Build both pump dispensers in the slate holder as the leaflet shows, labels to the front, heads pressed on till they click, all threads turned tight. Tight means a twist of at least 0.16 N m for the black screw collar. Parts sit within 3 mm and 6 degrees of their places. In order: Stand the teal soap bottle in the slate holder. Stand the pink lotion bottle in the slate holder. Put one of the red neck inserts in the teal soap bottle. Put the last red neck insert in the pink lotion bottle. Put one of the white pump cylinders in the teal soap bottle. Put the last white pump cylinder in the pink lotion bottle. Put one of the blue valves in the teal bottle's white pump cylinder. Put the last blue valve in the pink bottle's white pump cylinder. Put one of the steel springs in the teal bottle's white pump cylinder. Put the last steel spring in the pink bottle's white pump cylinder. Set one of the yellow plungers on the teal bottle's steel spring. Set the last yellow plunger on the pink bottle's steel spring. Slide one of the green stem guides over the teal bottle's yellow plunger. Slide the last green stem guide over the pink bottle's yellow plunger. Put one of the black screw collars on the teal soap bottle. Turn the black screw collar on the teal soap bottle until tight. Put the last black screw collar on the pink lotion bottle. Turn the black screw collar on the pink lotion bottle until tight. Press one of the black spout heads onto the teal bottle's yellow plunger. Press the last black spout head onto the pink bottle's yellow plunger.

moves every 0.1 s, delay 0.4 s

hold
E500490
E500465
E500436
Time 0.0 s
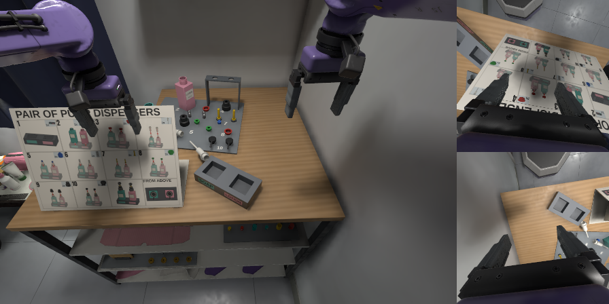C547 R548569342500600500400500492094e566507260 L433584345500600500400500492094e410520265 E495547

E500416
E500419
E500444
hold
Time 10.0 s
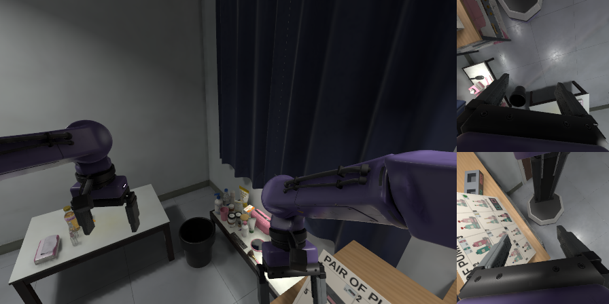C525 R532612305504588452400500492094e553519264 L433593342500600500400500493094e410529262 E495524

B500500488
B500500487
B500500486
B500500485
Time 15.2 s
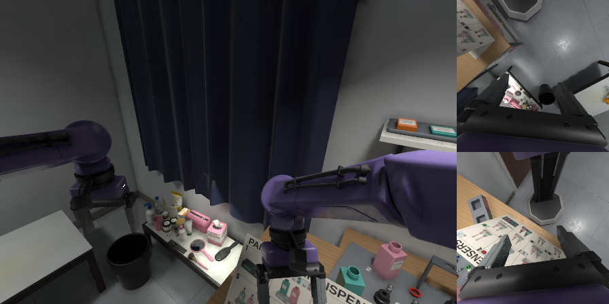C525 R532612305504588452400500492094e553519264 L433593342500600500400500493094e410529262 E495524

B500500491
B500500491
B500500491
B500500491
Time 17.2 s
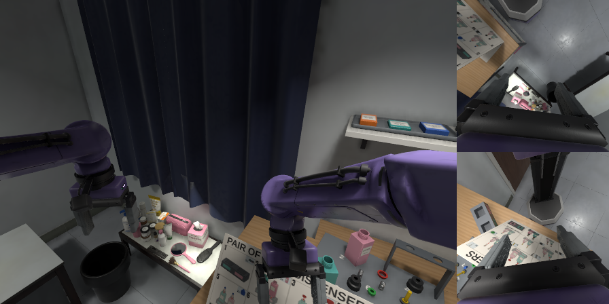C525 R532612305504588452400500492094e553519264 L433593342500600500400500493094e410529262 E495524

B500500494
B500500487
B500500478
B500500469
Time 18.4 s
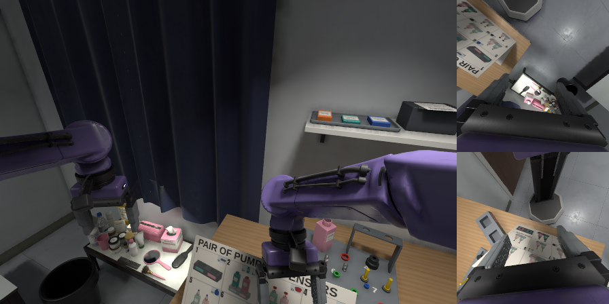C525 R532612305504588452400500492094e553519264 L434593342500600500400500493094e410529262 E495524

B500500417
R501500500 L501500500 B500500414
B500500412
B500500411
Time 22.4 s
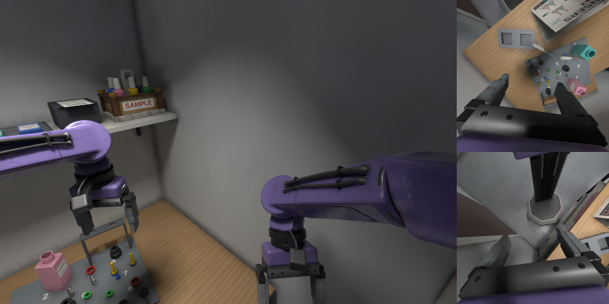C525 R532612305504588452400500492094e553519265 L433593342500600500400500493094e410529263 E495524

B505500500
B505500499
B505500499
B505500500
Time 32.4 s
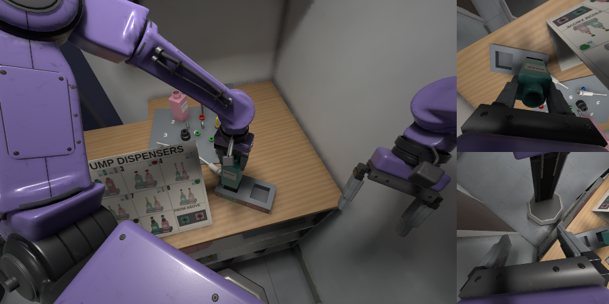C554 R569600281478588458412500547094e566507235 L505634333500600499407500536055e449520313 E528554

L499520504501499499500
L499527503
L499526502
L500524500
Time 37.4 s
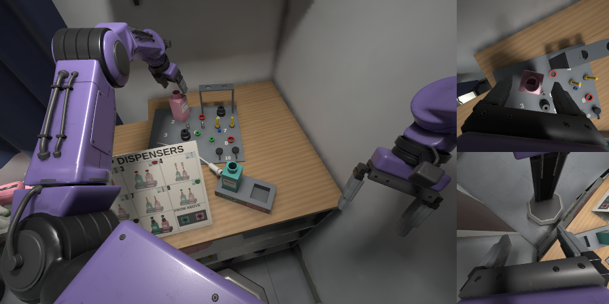C554 R569600281478588458412500547094e566507235 L448633426514594531592500460080e445548332 E528554

L500528499
L500524500
L500516500
hold
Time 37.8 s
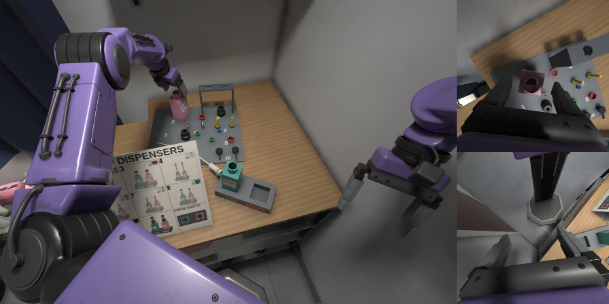C554 R569600281478588458412500547094e566507235 L448639425515594531590500456080e444552333 E528554

hold
L500500500500500500464
hold
hold
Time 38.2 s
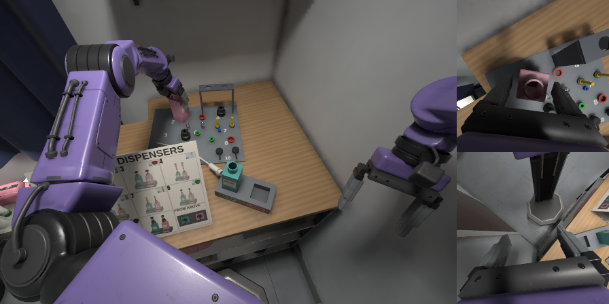C554 R569600281478588458412500547094e566507235 L448647425515594531590500456080e444556334 E528554

hold
hold
hold
L500485499
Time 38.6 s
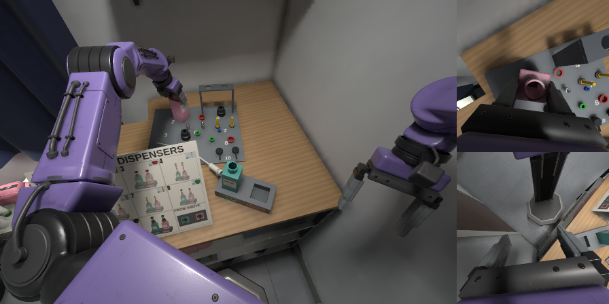C554 R569600281478588458412500547094e566507235 L448647425515594531590500456055e444557334 E528554

L500468499
L500445500
L502431497500501500500
L509424489500505500500e496453480
L518426478500509500500e496447473
L532438463499516500500
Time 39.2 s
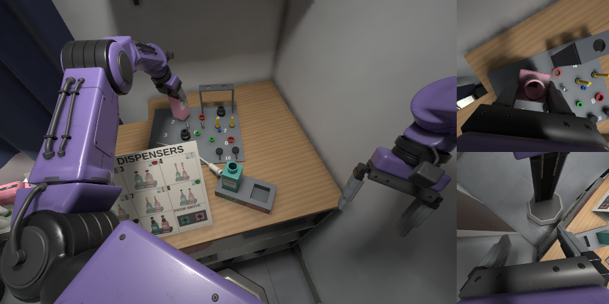C554 R569600281478588458412500547094e566507234 L448639425515594531590500456055e444551332 E528554

L543452450499521500500
L550463440499525500500
L552468436499527500500
L553471435499528500500
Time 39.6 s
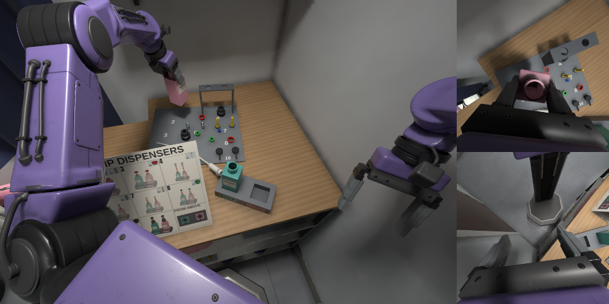C554 R569600281478588458412500547094e566507235 L452617421518594531587500450055e443538327 E528554

L554474435499528500500e496470462
L555480434499528500500e496476465
L556486432499529500500e496480468
L556493431499529500500e498485473
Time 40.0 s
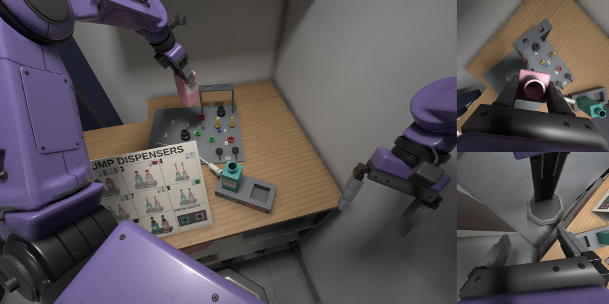C554 R569600281478588458412500547094e566507235 L470602399526594523566500425055e443518310 E528554

L556499431499529500500e500488479
L555507432499529500500e502492485
L555514433499529500500e505495492
L554520433499528500500e509498497
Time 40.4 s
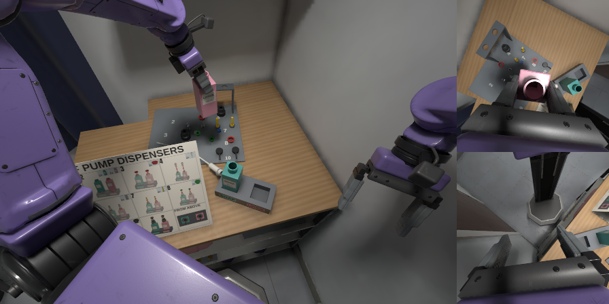C554 R569600281478588458412500547094e566507235 L486597379531594515542500409055e442511301 E528554

L553524434499528500500e513500502
L551527435499527500500e518503507
L549530438500526499500
L542538446500522499500
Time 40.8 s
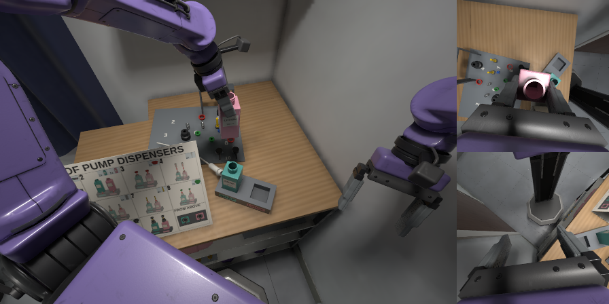C554 R569600281478588458412500547094e566507235 L507601353534594502506500400055e444508294 E528554

L534545457500518499500
L522550471499512499500
L514550483499508499500
L506545492
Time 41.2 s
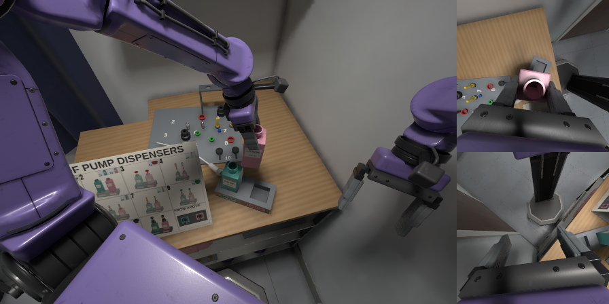C554 R569600281478588458412500547094e566507235 L524611333533594492476500403055e452509297 E528554

L502537496
L500523498
L500511499
hold
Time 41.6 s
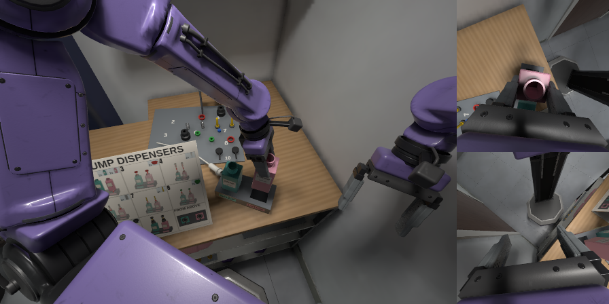C554 R569600281478588458412500547094e566507235 L529625325532594488466499406055e459513303 E528554

hold
hold
L500510500
L500520500
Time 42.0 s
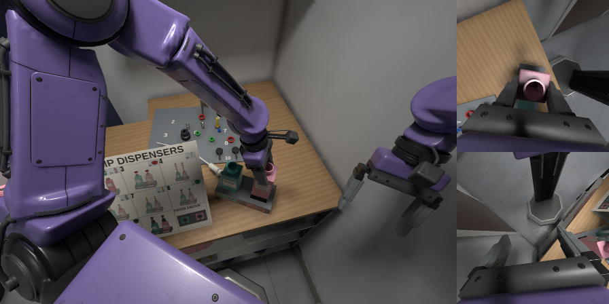C554 R569600281478588458412500547094e566507235 L530633324532594488465500406055e463517308 E528554

L499527500
L500526500
L500524500
L500521500
L500514500
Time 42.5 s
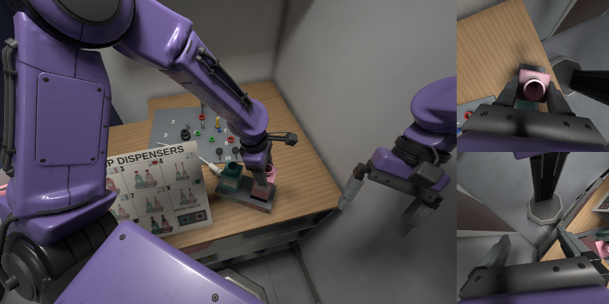C554 R569600281478588458412500547094e566507235 L530636325532594487465500406055e464519309 E528554

L499507500
hold
hold
hold
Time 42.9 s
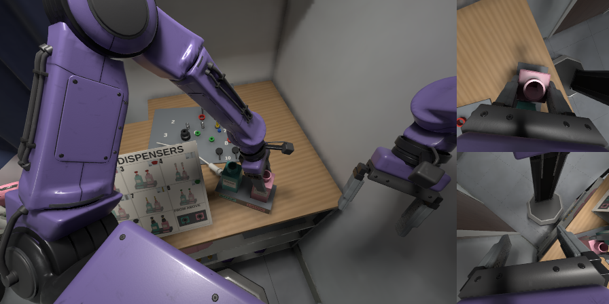C554 R569600281478588458412500547094e566507235 L530645325532594487465499406055e468524314 E528554

L500501500
L500500500500500501517
hold
hold
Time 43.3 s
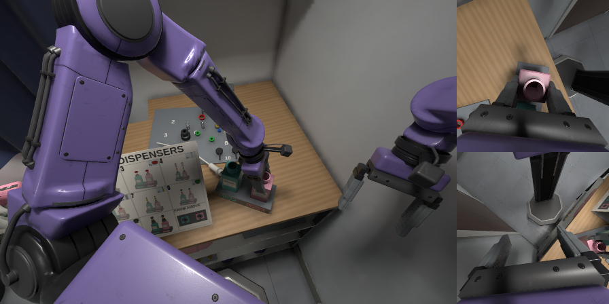C554 R569600281478588458412500547094e566507235 L530646325532594488465500406055e468525315 E528554

hold
L500497500
L500486500
L499472500500501500476e486484488
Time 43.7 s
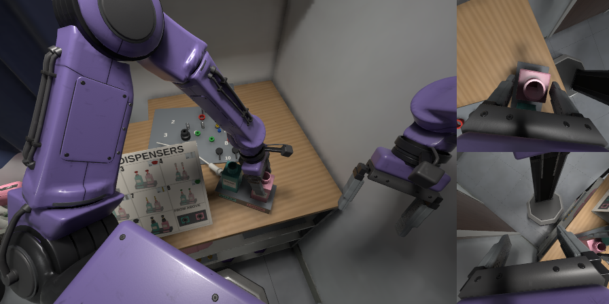C554 R569600281478588458412500547094e566507235 L530646325532594488465499406072e469525314 E528554

L496457503501503500500e478477482
L489450508501509502500e473476481
L472456524504522505500e470484490
L455470542506536509500e470497503
L447487561508545511500e476510517
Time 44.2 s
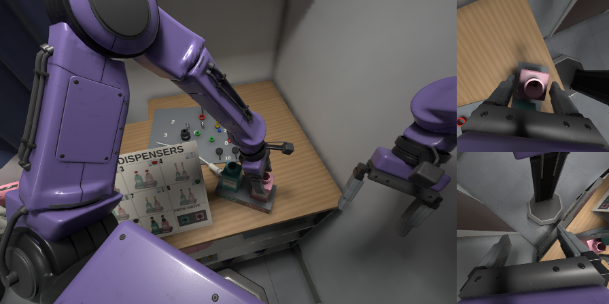C554 R569600281478588458412500547094e566507235 L529641325532594488464500407055e465521311 E528554

L449500572509547511500e485521525
L461514579510544510500e497531532
L474524581510539508500
L485532582510535506500
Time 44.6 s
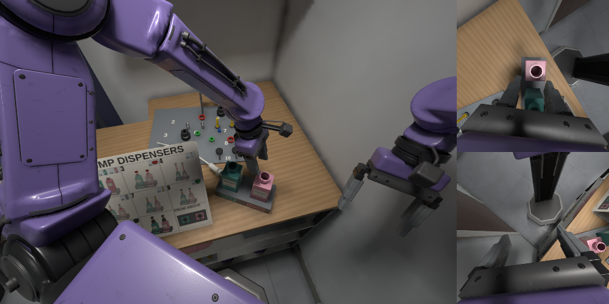C554 R569600281478588458412500547094e566507235 L522628332525596486446501416048e457517309 E528554

L490537581510532504500
L493544573509528502500
L494549562508523501500
L496554544506516501500
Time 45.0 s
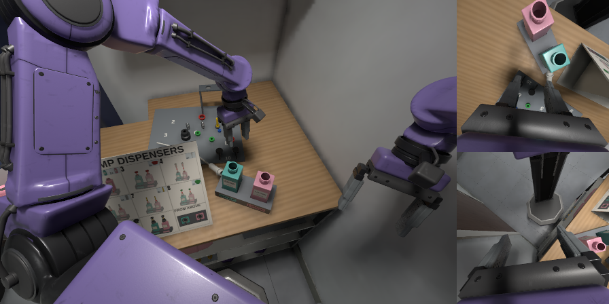C554 R569600281478588458412500547094e566507235 L508630356507599488411501454048e454526318 E528554

L498554527504510500500
L499549513503505500500
L500540505
L500525502
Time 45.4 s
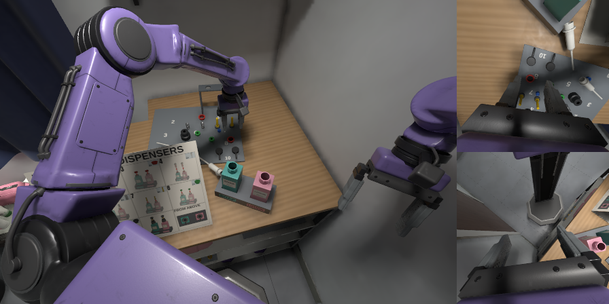C554 R569600281478588458412500547094e566507234 L505645384500600497401500489048e461548331 E528554

L500513500
hold
hold
hold
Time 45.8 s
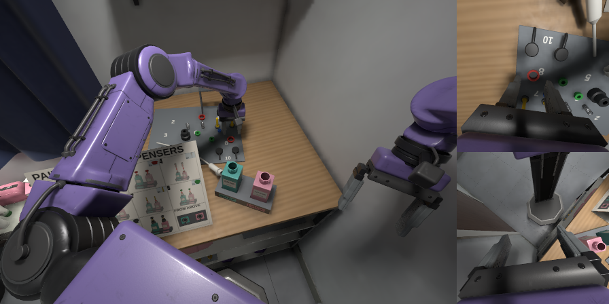C554 R569600281478588458412500547094e566507235 L505661389500600500400500496048e464560333 E528554

L500509501e499509502
L499518501
L498525501
L499523501
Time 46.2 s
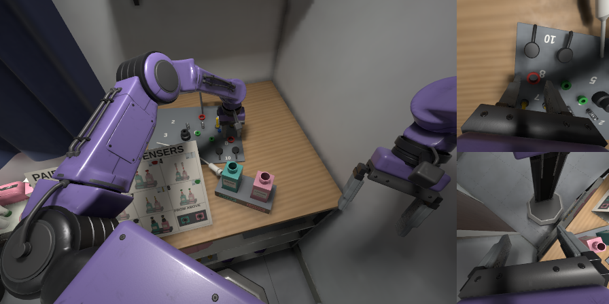C554 R569600281478588458412500547094e566507235 L505663389500600500400500496048e465560333 E528554

L500516500
L500507500
hold
L500499500500500500479
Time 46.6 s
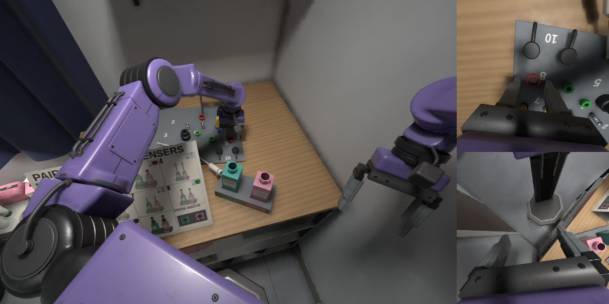C554 R569600281478588458412500547094e566507235 L505669389500600500400500496048e465566334 E528554

hold
L500500500
hold
hold
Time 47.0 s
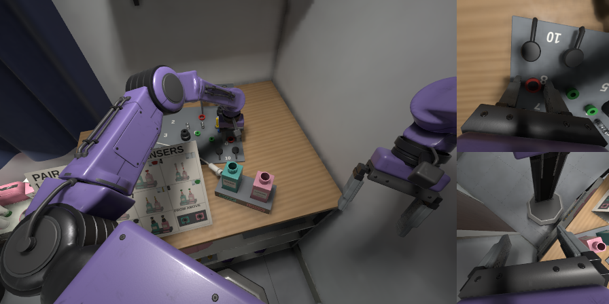C554 R569600281478588458412500547094e566507235 L505672389500600500400500496048e465567334 E528554

L500500500500500500495
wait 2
L500486500
L500470499
L500450492
L500440482
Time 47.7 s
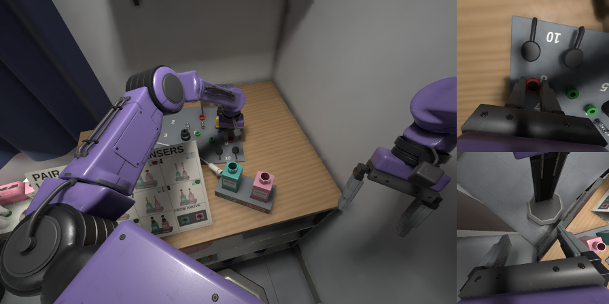C554 R569600281478588458412500547094e566507235 L505672389500600500400500496030e466567334 E528554

L500435467e480437484
L500437454e479435477
L500441444e478437471
L500446438e481441466
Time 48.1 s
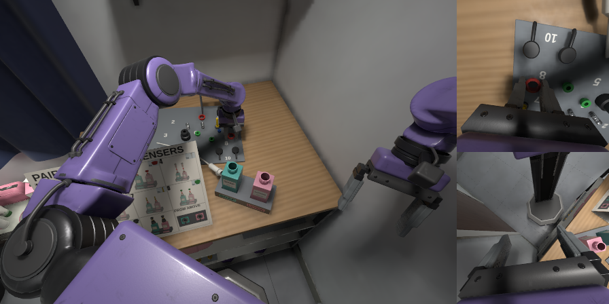C554 R569600281478588458412500547094e566507235 L505664389500600500400500496030e464560333 E528554

L500455432e483447464
L500465427e486453462
L500478425e491461463
L500488427e496468466
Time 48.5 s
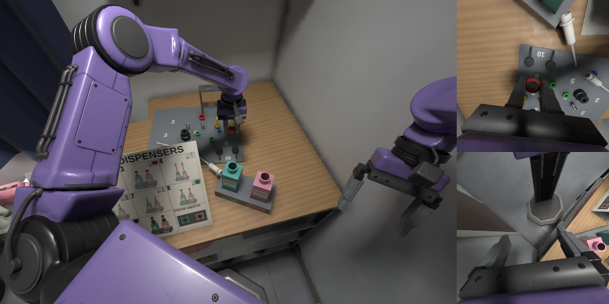C554 R569600281478588458412500547094e566507235 L505643376501600501400501496030e457538327 E528554

L500496439e499477474
L500499454
L500501474
hold
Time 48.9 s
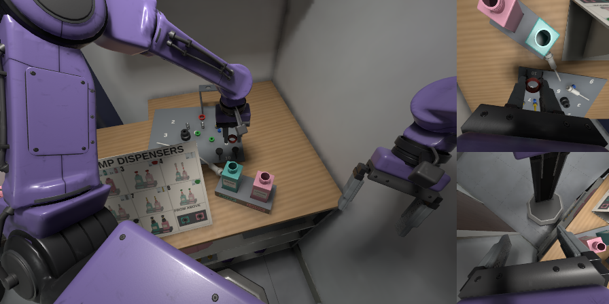C554 R569600281478588458412500547094e566507235 L505629352501600501400501496030e452521314 E528554

L500501497
hold
hold
L500508499
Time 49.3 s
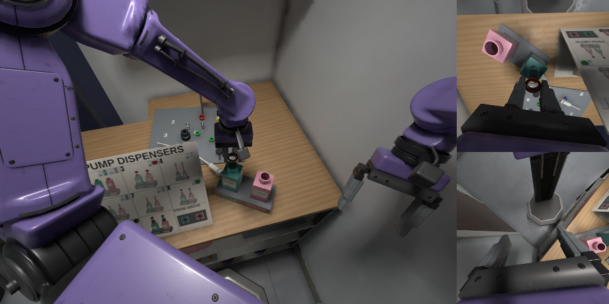C554 R569600281478588458412500547094e566507235 L505628335500600501400500496030e452514306 E528554

L500516499
L500521500
L501520501
L500513501
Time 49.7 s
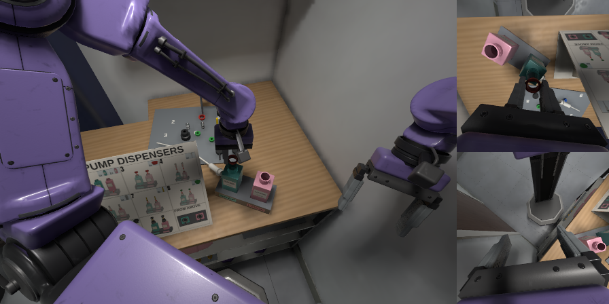C554 R569600281478588458412500547094e566507235 L505628334500600500400500496030e452515306 E528554

L500506500
hold
hold
hold
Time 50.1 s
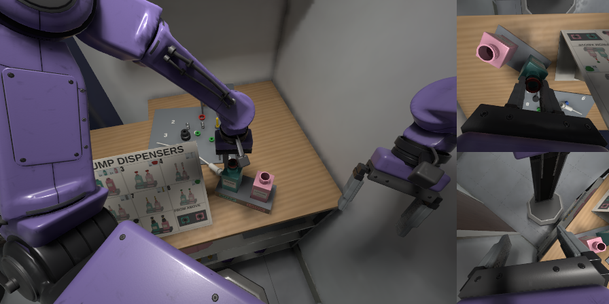C554 R569600281478588458412500547094e566507235 L505634334500600500400500496030e456516308 E528554

L500500500500500500513
hold
hold
hold
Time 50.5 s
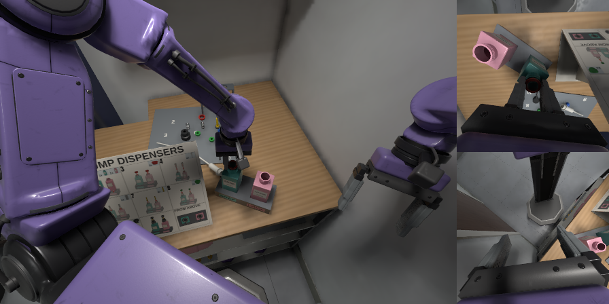C554 R569600281478588458412500547094e566507235 L505636334500600500400500496030e457517309 E528554

L500498500500500500505
L499489504499503500500
L498481511498508500500
L496485530496522500500
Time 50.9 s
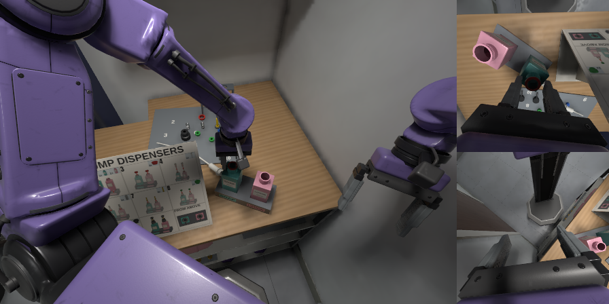C554 R569600281478588458412500547094e566507235 L505636334500600500400500496043e457517309 E528554

L493496549495535501500e473533535
L489508565493546502500
L486513574492550503500
L485514576493552504500
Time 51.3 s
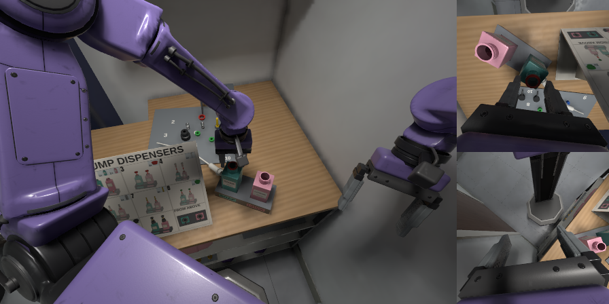C554 R569600281478588458412500547094e566507235 L504632336500600499400500501048e452518310 E528554

L485513575494552506500
L485512572495553507500
L484512570496553508500
L482513566497553508500
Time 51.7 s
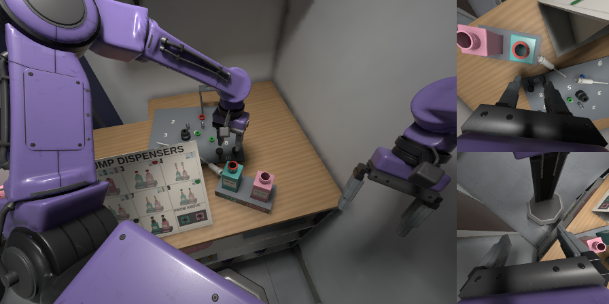C554 R569600281478588458412500547094e566507235 L502633354496600492411500545048e447530321 E528554

L480513562499553508500e518541511
L479513556501553508500e510535508
L478513550502553508500
L477514545504554508500
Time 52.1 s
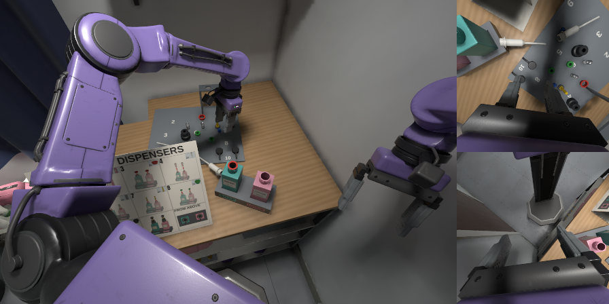C554 R569600281478588458412500547094e566507235 L496637380483598490453501589048e452547331 E528554

L476514542505554508500
L476514538506554508500
L477514535507554507500
L478514533508554505500e461503501
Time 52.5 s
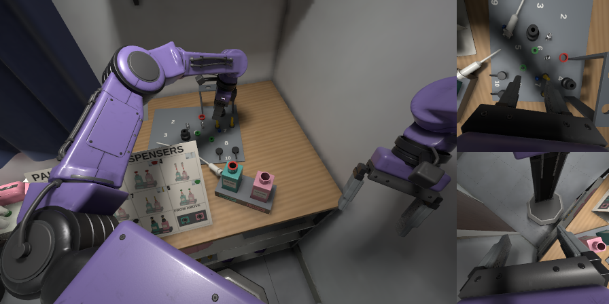C554 R569600281478588458412500547094e566507235 L488642401471596505522501598048e457562335 E528554

L479514531509553504500
L480519529509551502500
L483524525509546501500
L490529517506533500500
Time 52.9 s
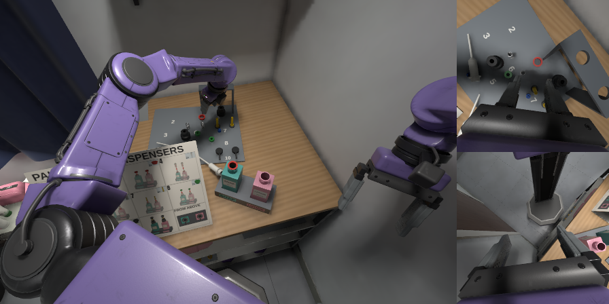C554 R569600281478588458412500547094e566507235 L480647413472592526570501572048e451563335 E528554

L497529509504518500500
L502521503
hold
L503502500501501499500
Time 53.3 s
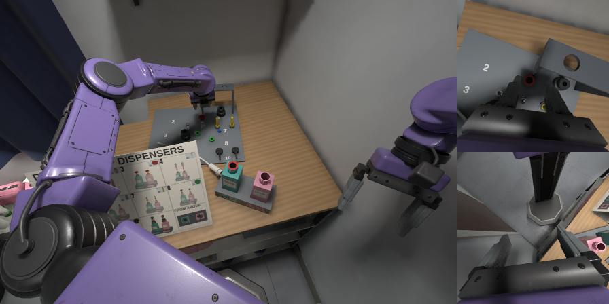C554 R569600281478588458412500547094e566507235 L472653423490588546598501520048e438566335 E528554

hold
hold
L501509500
L501518500
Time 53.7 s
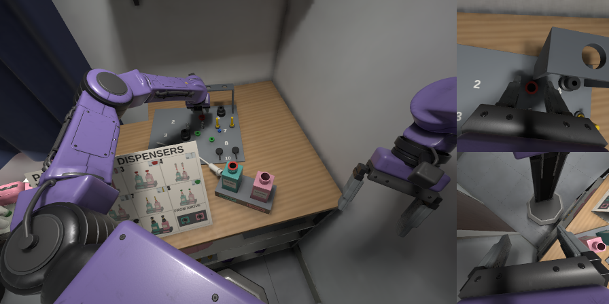C554 R569600281478588458412500547094e566507235 L471661425497587550600501505048e437571335 E528554

L501525500
L501523500
L500516500
hold
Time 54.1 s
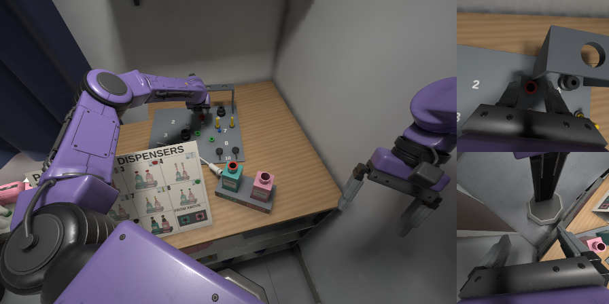C554 R569600281478588458412500547094e566507235 L471662426498586550600500504048e437571335 E528554

hold
L500500500500500500479
hold
hold
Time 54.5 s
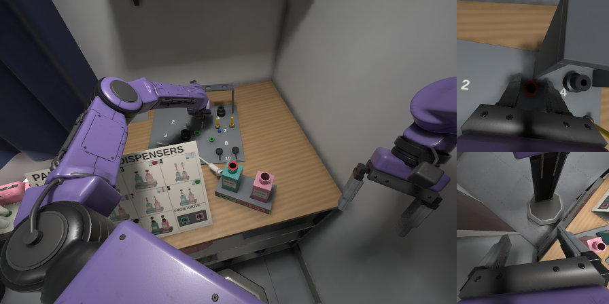C554 R569600281478588458412500547094e566507235 L472670425498587550600500504048e440577336 E528554

L500500500500500500497
hold
L500500499500500500495
hold
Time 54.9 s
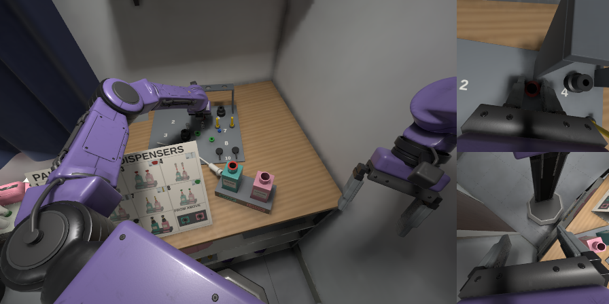C554 R569600281478588458412500547094e566507235 L471670426498587550600500504030e440577336 E528554

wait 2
L500486500e492493499
L501471498500499500500e486484498
L508458489500493500500e487469497
L516455475500486500500e492461496
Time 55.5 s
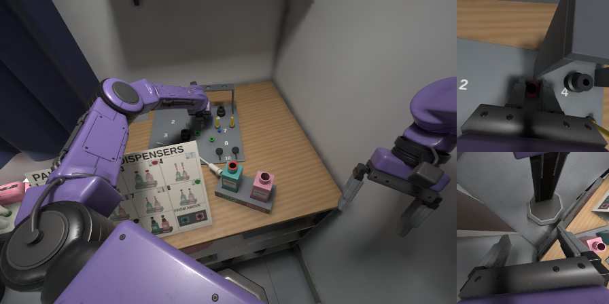C554 R569600281478588458412500547094e566507235 L471670425498587550600500504030e440577336 E528554

L528460458500477500500
L535467445499470500500
L540473436499465501500
L540476433499463501500e539467496
